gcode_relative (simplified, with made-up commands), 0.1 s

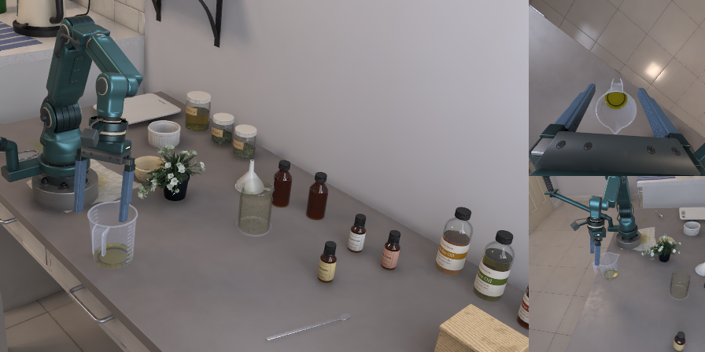R 314 -89 907, 14 -20 -97, -85 -52 -1, 80. Camera 1260 -626 1562, -62 63 -46, 67 73 9

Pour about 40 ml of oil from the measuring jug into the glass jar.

G4 P0
